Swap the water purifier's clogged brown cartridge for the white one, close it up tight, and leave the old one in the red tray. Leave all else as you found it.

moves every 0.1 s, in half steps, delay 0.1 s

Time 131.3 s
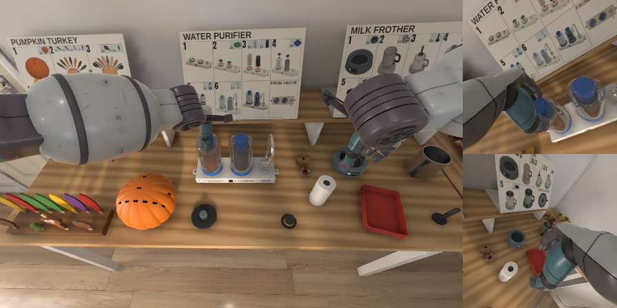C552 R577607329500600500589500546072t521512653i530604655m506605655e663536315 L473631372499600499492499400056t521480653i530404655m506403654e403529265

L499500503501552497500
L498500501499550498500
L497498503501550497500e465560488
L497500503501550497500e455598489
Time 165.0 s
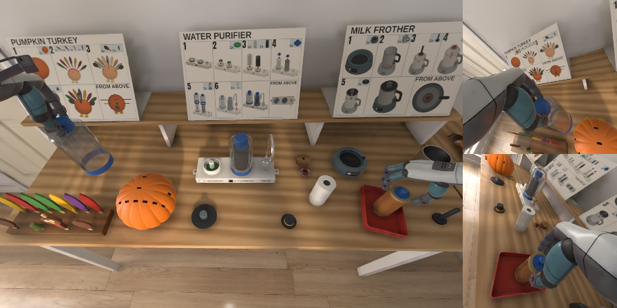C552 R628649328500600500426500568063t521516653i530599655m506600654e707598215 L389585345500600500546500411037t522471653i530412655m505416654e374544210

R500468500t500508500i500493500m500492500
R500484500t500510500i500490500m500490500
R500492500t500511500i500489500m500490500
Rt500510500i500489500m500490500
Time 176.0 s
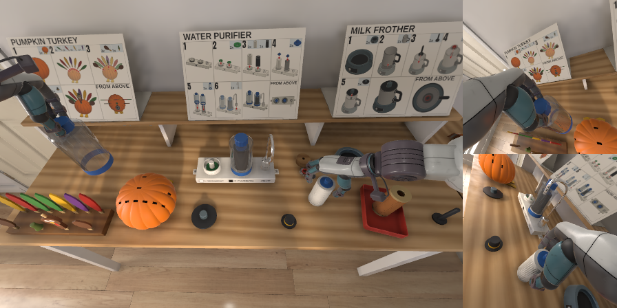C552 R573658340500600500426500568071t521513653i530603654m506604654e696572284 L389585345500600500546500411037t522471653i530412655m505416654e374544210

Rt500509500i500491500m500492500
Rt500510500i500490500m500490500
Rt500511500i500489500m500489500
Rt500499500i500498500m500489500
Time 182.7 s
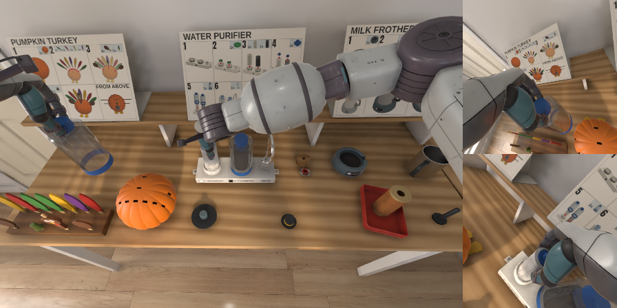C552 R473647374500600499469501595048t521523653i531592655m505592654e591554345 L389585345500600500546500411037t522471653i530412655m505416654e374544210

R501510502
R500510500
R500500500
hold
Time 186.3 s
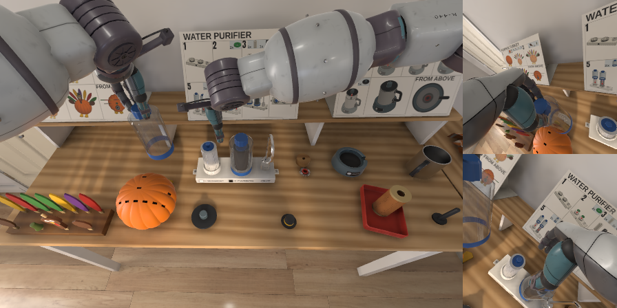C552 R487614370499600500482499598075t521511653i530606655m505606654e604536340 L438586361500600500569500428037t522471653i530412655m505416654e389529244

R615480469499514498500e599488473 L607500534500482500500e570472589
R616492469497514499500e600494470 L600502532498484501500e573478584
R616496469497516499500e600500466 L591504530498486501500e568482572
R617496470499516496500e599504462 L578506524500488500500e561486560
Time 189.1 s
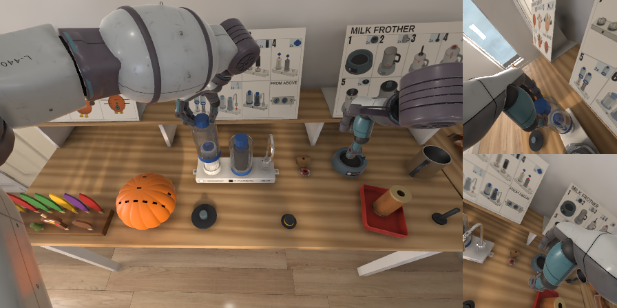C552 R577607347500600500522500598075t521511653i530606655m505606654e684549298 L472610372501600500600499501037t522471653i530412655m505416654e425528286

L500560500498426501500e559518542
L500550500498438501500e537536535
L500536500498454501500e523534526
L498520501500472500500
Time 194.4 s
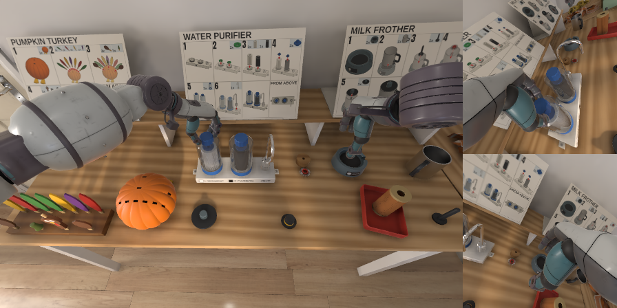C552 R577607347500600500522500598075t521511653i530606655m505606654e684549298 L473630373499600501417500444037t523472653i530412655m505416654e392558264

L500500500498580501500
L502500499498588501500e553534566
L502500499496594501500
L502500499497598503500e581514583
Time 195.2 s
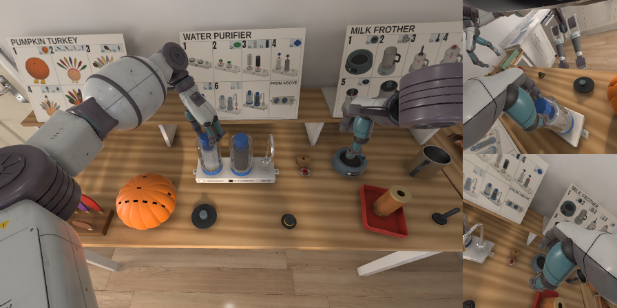C552 R577607347500600500522500598075t521511653i530606655m505606654e684549298 L473630373502600502429500570037t523471653i529412655m505416654e416569290

L500504500498592505500t501479495i500518496m501504499e574468542
L499504498498560505500t500494499i500505499m500501500
L499504498498528507500t500501500i499500500m500499500e524482512
L497504499500510504500i499499500
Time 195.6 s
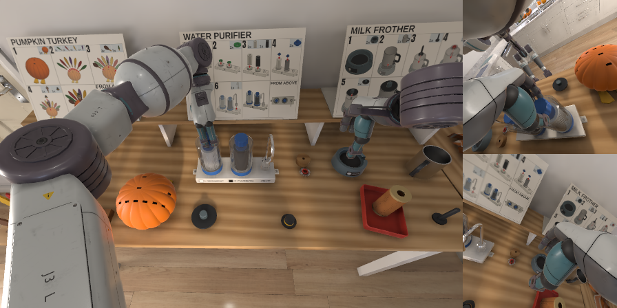C552 R577607347500600500522500598075t521511653i530606655m505606654e684549298 L473630373502600500476500597039t524473653i530412655m505416654e430564299

Lm500499500
Lt499500500i500499500m500499500
Lt500503500i500497500m500496500
Lt499507500i500494500m500490500
Lt498508500i501493500m501487500
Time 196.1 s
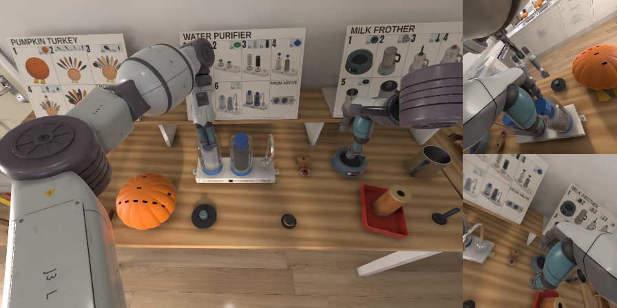C552 R577607347500600500522500598075t521511653i530606655m505606654e684549298 L473630373501600501478500598043t524474653i529409655m505413654e431563299

L500500500498486501500t498504500i501496499m501493500
L498500501500448500500m500499500e470506484
L498500501500412500500i500501500
L495498498499398498500e420504447
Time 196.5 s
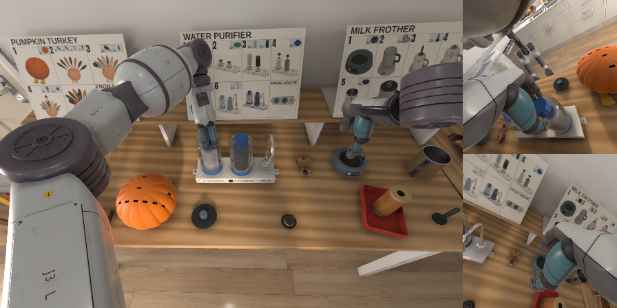C552 R577607347500600500522500598075t521511653i530606655m505606654e684549298 L473630373500600500462500592058t522481653i530403654m506403654e429564298

L495498498499396496500
L496496500501394497500e408492428
L499496498501394497500
L499496498502396495500e413476413
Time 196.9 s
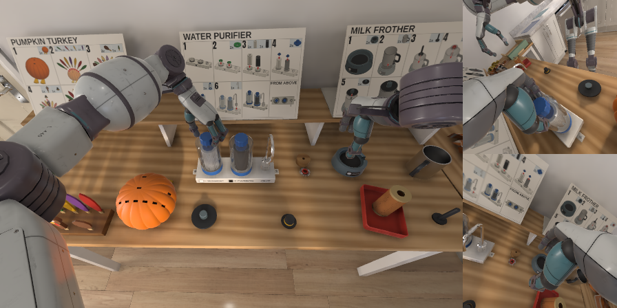C552 R576607347500600500522500598075t521511653i530606655m505606654e684549298 L473630373498600500408498539057t521481653i530404655m505404654e412564286

L499498496502400495500
L500496496502410495500e446456431
L503496497503418497500
L502496499503428497500
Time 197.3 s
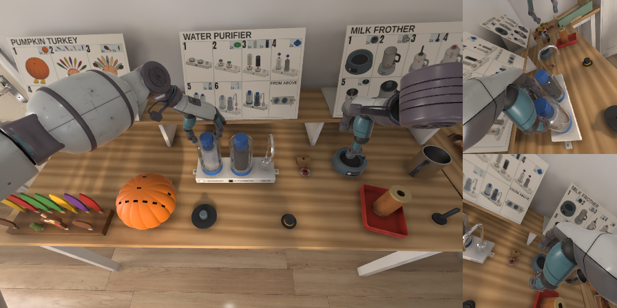C552 R576607347500600500522500598075t521511653i530606655m505606654e684549298 L473630373499600499408498460057t521481653i530404655m505404654e396553267

L504498499503440497500e492436469
L501500497504448499500
L501498497502450499500e522412490
L501500497500450500500
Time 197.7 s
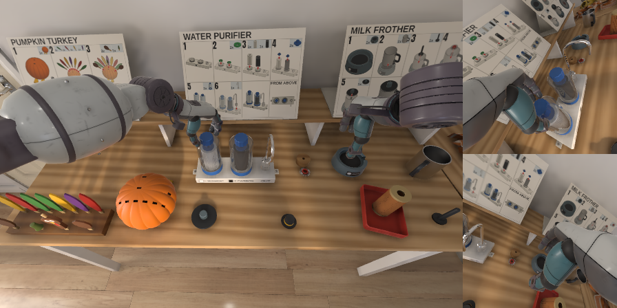C552 R577607347500600500522500598075t521511653i530606655m505606654e684549298 L473630373500600500432499427057t521481653i530404655m505404654e396542264

L502498499500452500500e537420503
L502498499500454500500e522456502
L501502497500454500500e505494502
L499500498501454502500e492518501
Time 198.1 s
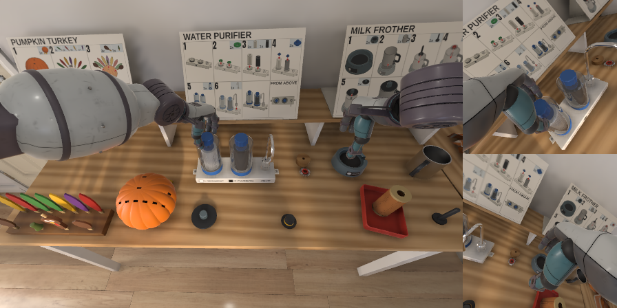C552 R577607347500600500522500598075t521511653i530606655m505606654e684549298 L473630372500600499463499407057t521481653i530404655m505404654e402527264

L498502501501442502500e492538512
L499498503501430502500
L503500501501420502500
L504498500501410502500
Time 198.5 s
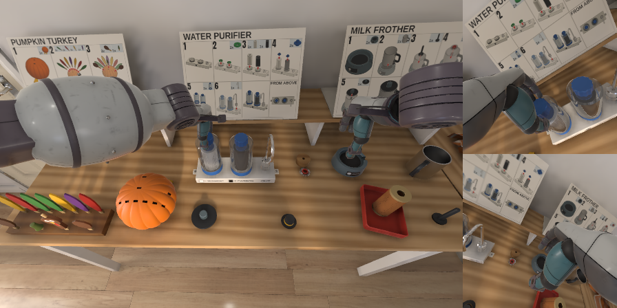C552 R576607347500600500522500598075t521511653i530606655m505606654e684549298 L472630372501600499513499401057t521481653i530404655m505404654e403532268

L504500500499400503500e570484565
L503502501497396503500e586482574
L503502501497396503500e588492574
L503502501497396503500
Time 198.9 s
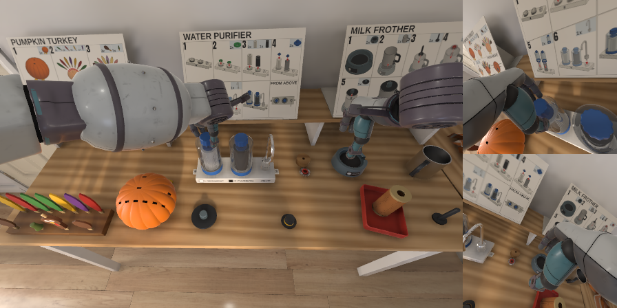C552 R577607347500600500522500598075t521511653i530606655m505606654e684549298 L473630372502600500570499429057t521481653i530404655m505404654e414530278

L501500502497396503500e583516567
L500500500496396501500
L502500499494396502500t500498500i500503500m500502500e570532555
L502502499494396502500t500494500i500506500m500506500
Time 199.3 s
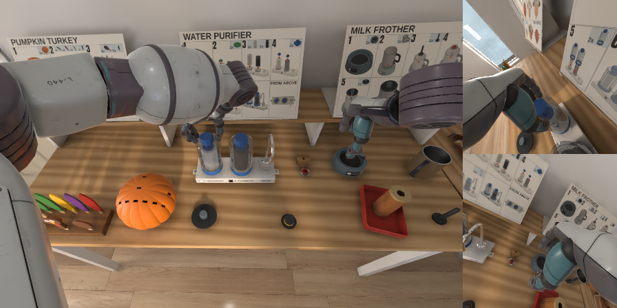C552 R577607347500600500522500598075t521511653i530606655m505606654e684549298 L473630373501600502600499499057t521481653i530404655m505404654e429534291

L502502499496408501500t500491500i500509500m500509500e546534536
L500502500496448501500t500489500i500510500m500510500
L500498500496496500500t500490500i499500500m500510500
L503500497498550501500t500501500i500503499m500501500
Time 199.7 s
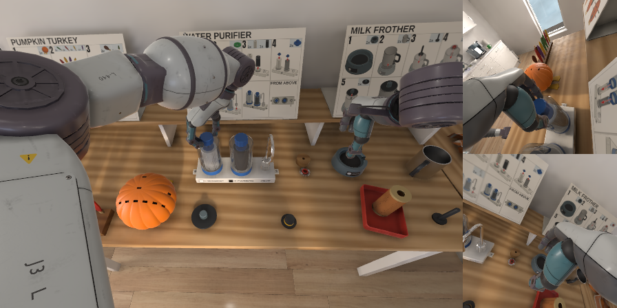C552 R576607347500600500522500598075t521511653i530606655m505606654e684548298 L473630373500600501582500557040t521472653i530411655m505413655e438540298

L503500497500588500500t501489497i500511497m501503498e465466470
L503500497500602500500t501477494i500519496m501507497
L501500497500604500500t501470491i499522494m501510496e441466452
L501498497502606499500
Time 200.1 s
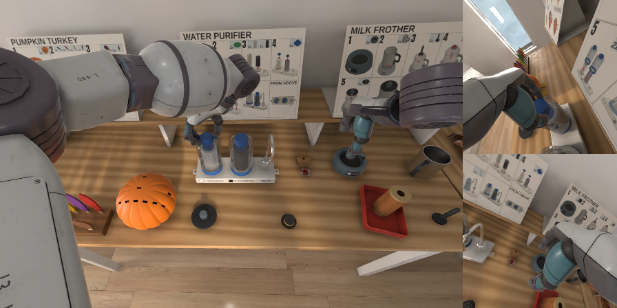C552 R577607347500600500522500598075t521511653i530606655m505606654e684549298 L473630373500600499600500498037t523471653i530412655m506414654e429533291

L501498497502606499500t502470491i499522494m501510497e422478436
L499498498502604499500
L499496498502604499500t502470491e417496427
L499496498502604499500
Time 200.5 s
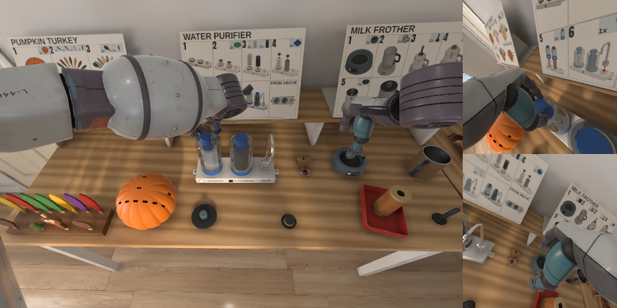C552 R577607347499600500522500598075t521511653i530606655m505606654e684549298 L473630373499600499576500435037t522470653i530413654m506414654e417531281

L499496498502600499500e424516430
L497496499501588497500
L497496499503578497500e462504457
L498496501501570497500e476490466
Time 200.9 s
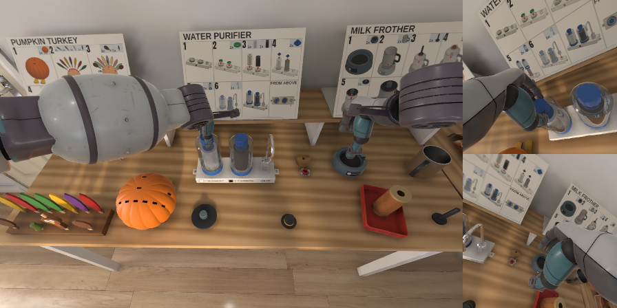C552 R576607347500600500522500598075t521511653i530606655m505606654e684549298 L473631372499600499514499401037t522470653i530413655m506414654e403533268

L498496501501562497500
L498496501501556497500
L499494503502552499500e472548487
L499494503502552499500e463580488
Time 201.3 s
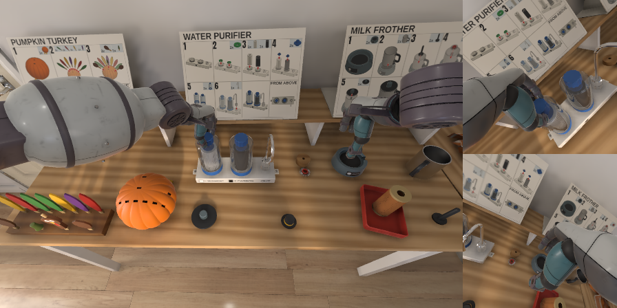C552 R577607347500600500522500598075t521511653i530606655m505606654e684549298 L473631372499600499467499406037t522470653i530413655m506414654e399534263

L497494503501554497500e466598494
L497494503501556497500
L497494503502558499500
L497496503502562499500
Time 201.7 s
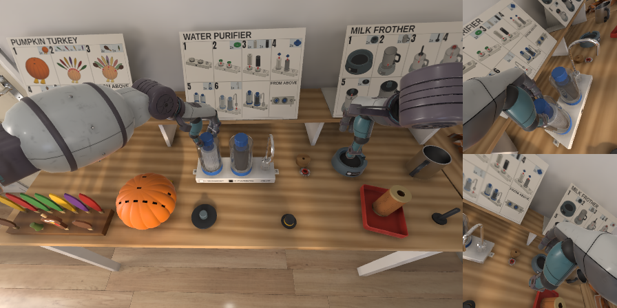C552 R576607347500600500522500598075t521511653i530606655m505606654e684549298 L473631372499600500432499426037t523471653i530413655m506414654e393552262

L497496503500568500500e517556534
L498496505500574500500
L498496505500584500500e543540556
L500496504500592500500
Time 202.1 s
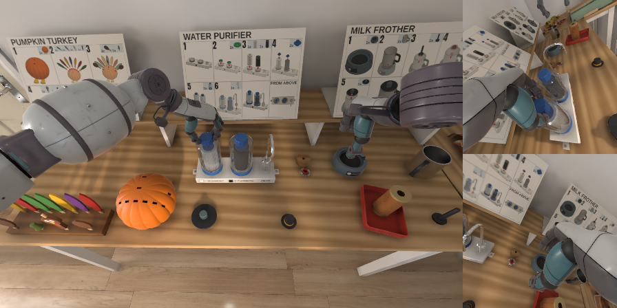C552 R577607347500600500522500598075t521511653i530606655m505606654e684549298 L473631372499600500405499468036t524470653i531413655m506414654e395564269

L500498504498598501500e576520580
L500498504498602501500t499470491
L501498504499604503500e593502582
L501498504499604503500e595492575
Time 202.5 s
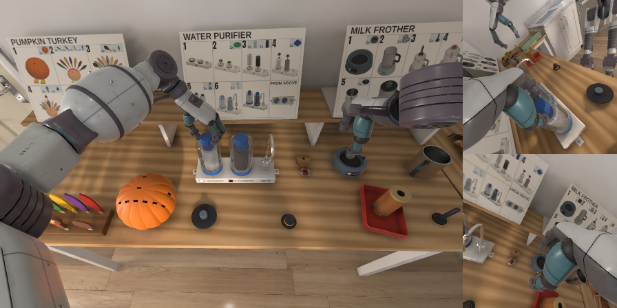C552 R576607347500600500522500598075t521511653i530606655m505606654e684548298 L473631372501600501408500539036t523470653i531412655m506414654e409570284

L503500503499606503500
L505500502500602504500t500475493i499520495m500509497e585468553
L505498502500574504500t500489498i500508499m500504499e563452536
L505498502499538503500t501500500i500499500m501500500e534466515
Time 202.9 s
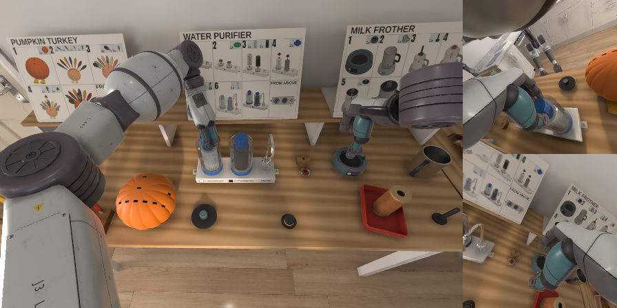C552 R576607347500600500522500598075t521511653i530606655m505606654e684549298 L473631373501600501461500592036t522470653i531413655m506414654e427567297

L503498501501516502500t499500500m500499500
Lt499500500m500499500
Lt498500500i499500500m500499500
Lt499502500i500498500m500498500
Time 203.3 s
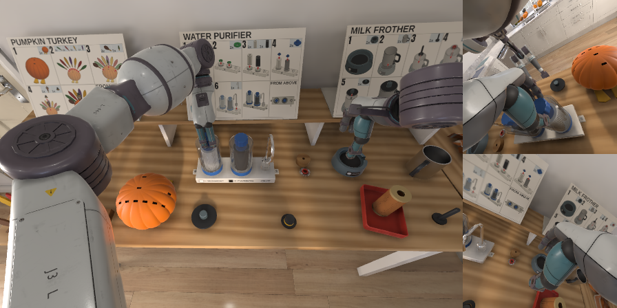C552 R576607347500600500522500598075t521511653i530606655m505606654e684549298 L473630373500600500478500598041t524472653i531410655m506412655e431563299

Lt499506500i500495500m500493500
Lt498509499i499491499m500491499
L500500500500494500500t499506500i499495500m500494500
L498500501500460500500i499499500e479502489
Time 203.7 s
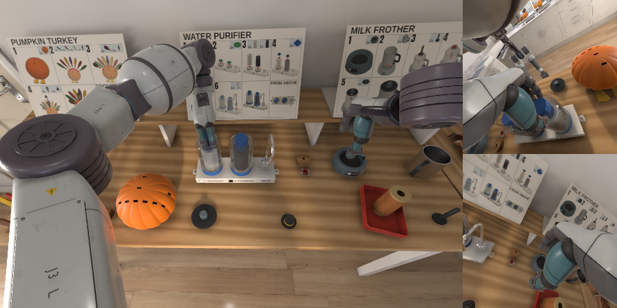C552 R577607347500600500522500598075t521511653i530606655m505606654e684549298 L473630373500600500478500598055t522479653i530403655m506405654e431563299

L497500499499420498500e447504469
L496500500499400498500
L495498498499396498500e412504437
L497498497500396496500e406496427
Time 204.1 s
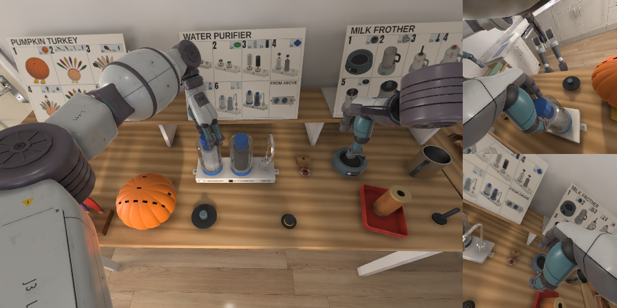C552 R577607347499600500522500598075t521511653i530606655m505606654e684549298 L473630373499600500435499576057t522481653i529403655m506403655e422564294

L497496499502394495500e405488419
L499496498502394495500e412478416
L499498498502396495500
L499496498502406495500e443456428
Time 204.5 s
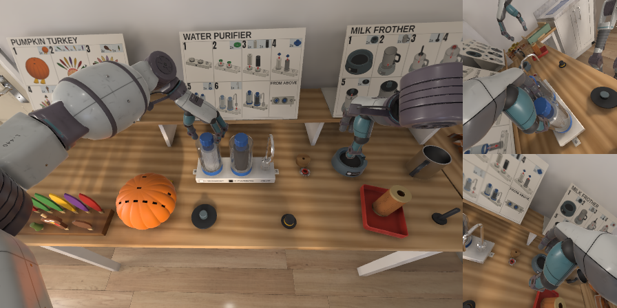C552 R577607347499600500522500598075t521511653i530606655m505606654e684549298 L473631373498600499400498497057t522481653i529403655m506403655e401558274

L501498497502416495500
L503498497503426497500
L501500497503436497500e491432465
L502498499503444497500
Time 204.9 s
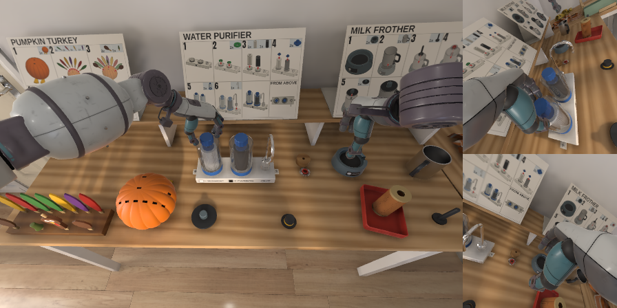C552 R576607347500600500522500598075t521511653i530606655m505606654e684549298 L473631372499600499420499440057t522481653i529403655m506403655e396545265

L504500499502448499500
L504500499500450500500e543396501
L504498499500454500500
L501498497501458502500e556408507
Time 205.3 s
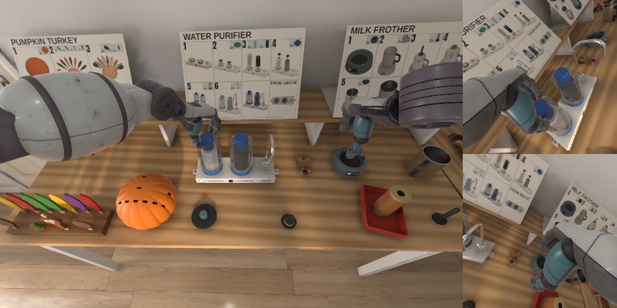C552 R576607347500600500522500598075t521511653i530606655m505606654e684549298 L473630372500600499449499414057t522481653i529403655m506403655e404525265

L501502497501460502500e541442506
L499500498500460500500e519476504
L500500500500456500500e497508503
L500502500501444502500e479544508
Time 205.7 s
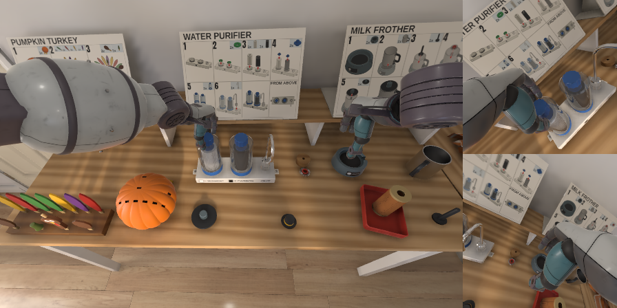C552 R577607347500600500522500598075t521511653i530606655m505606654e684549298 L473630372500600499478499402057t522481653i529403655m506403655e408519266

L498502501501432502500e480556516
L499500503500422500500
L503500501500410500500e552494551
L506502500499400503500
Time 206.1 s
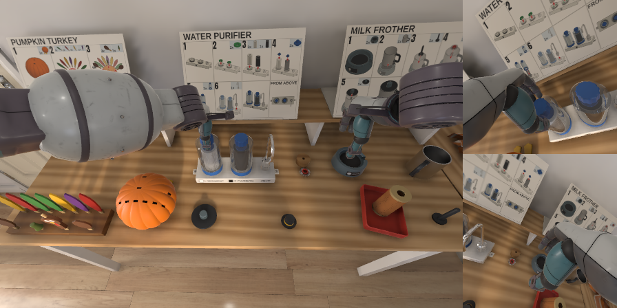C552 R576607347500600500522500598075t521511653i530606655m505606654e684549298 L472630372501600500523499403057t522481653i529403655m506403655e407526269

L504500500497396503500e585492572
L503502501497396503500e589496571
L501502502497396503500e588506569
L500502500496396501500e582518565
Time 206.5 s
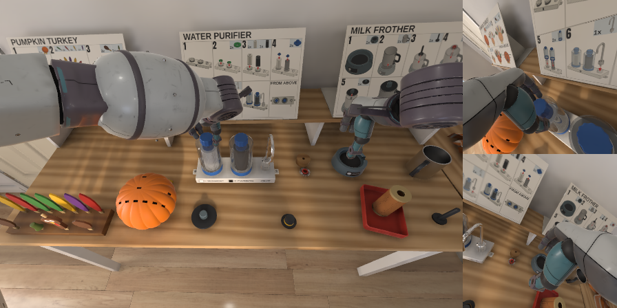C552 R577607347500600500522500598075t521511653i530606655m505606654e684549298 L473630373502600501584499446057t522481653i529403655m506403655e423525282

L502502499494396502500
L502502499494396502500t500496500i500503500m500503500e565538552
L502504499496396500500t500493500i500507500m500507500
L502502499496412500500t499490500i500510500m500509500e541538536
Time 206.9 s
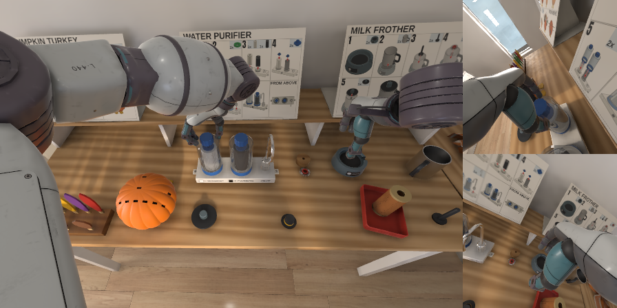C552 R577607347500600500522500598075t521511653i530606655m505606654e684549298 L473630373501600501595499531053t522479653i529405655m506405655e439533296

L502500499496452500500t499489500i500511500m500510500
L502500499498502501500t500489500i500501500m500511500
L503500497498556501500t501494498i500507498m500503498
L503502497498590501500t502481495i500514496m501505497e470464471
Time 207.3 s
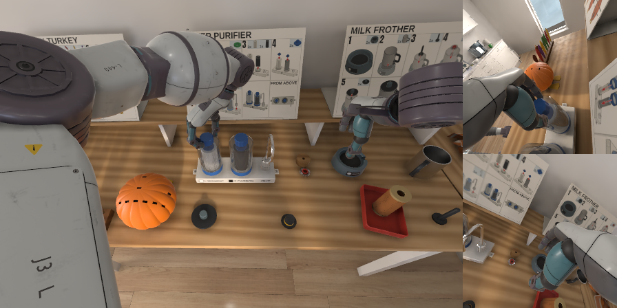C552 R576607347500600500522500598075t521511653i530606655m505606654e684549298 L473630373500600500587500550040t522472654i530411655m505413656e440533297

L501502497500602500500t502470491i500522494m501509496
L501500497502604499500t501470491e440462450
L501498497502606499500t502469491i499523494m500512496
L501498497502604499500e429478442
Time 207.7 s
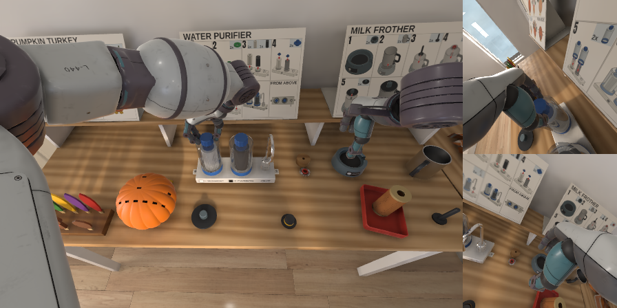C552 R577607347499600500522500598075t521511653i530606655m505606654e684549298 L473631373500600499597500477037t522471653i530413655m506413655e429526288

L499498498502604499500
L499498498502604499500e414500430
L499498496502604499500e415508428
L499496498502600499500
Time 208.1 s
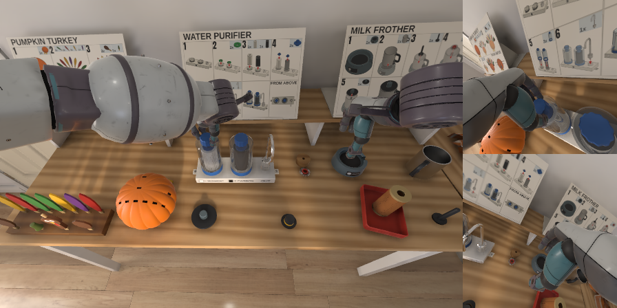C552 R577607347499600500522500598075t521511653i530606655m505606654e684549298 L473631373499600499561500421037t521471653i530413655m505413654e416525278

L497496499501586497500e439520446
L497496499501574497500e463500459
L499496498501566497500e480490471
L500496500501558497500
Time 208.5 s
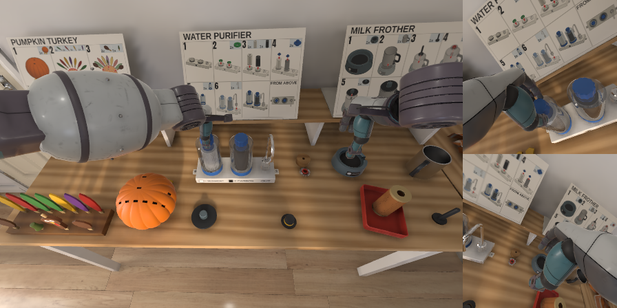C552 R576607347500600500522500598075t521511653i530606655m505606654e684549298 L473631372499600499500499400037t522471653i530413655m505413654e405527267

L498496501501552497500
L497496503504550499500e462556485
L499496503504548499500e452590486
L497494503501550497500e450612487
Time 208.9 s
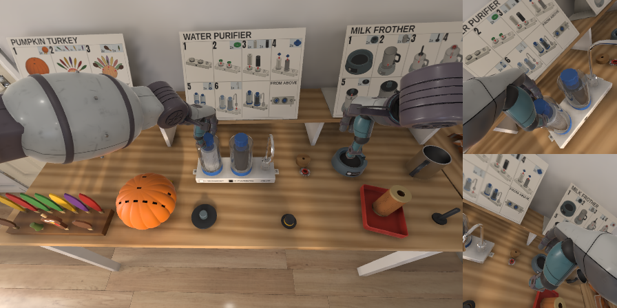C552 R577607347500600500522500598075t521511653i530606655m505606654e684549298 L473631372499600500455499411037t522471653i530413655m505414654e397537263

Re498496501 L497496503499554498500e462618495
L497496503502554499500
L497496503502556499500
L497496503500564500500
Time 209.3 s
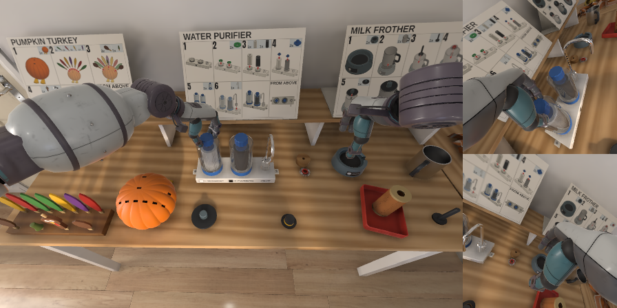C552 R576607347500600500522500598075t521511653i530606655m505606654e684549298 L473631372499600500424499435037t523471653i530413655m505414654e393557264

L497496503499572498500
L498498505499580498500e536548550
L498498505500588500500t500469490
L500498504500596500500e567526575
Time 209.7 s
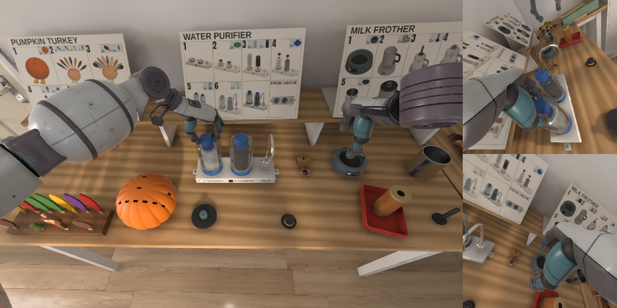C552 R576607347500600500522500598075t521511653i530606655m505606654e684549298 L473631372500600500403500478037t523471653i530413655m505414654e397566271

L500498504500602500500
L500498506499604503500e594502584
L502500506500604504500e598480578
L504500505500604504500
